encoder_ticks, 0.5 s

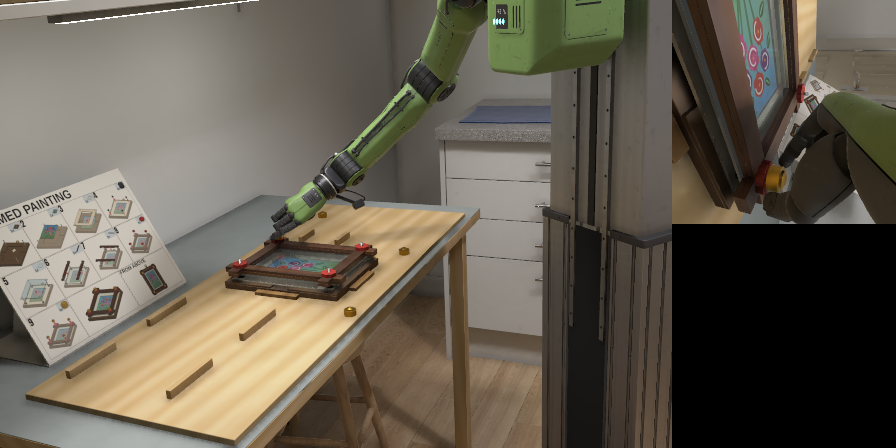R joints -25 48 61 22 -14, 337 -584 78, 51 -60 -62, 76 65 0, 16, tips 15 25 124, 15 69 126, 6 44 74, -10 40 66. Torso joints 887. Base. Camera 997 1064 648, -42 -86 -30, -88 46 -7
1764,2589,2739,2303,1886,16,15,25,124,15,69,126,6,44,74,-10,40,66,887,0,0,2048

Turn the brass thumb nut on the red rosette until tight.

1763,2591,2743,2296,1889,9,15,29,124,15,63,126,6,43,74,-10,40,65,887,0,0,2048
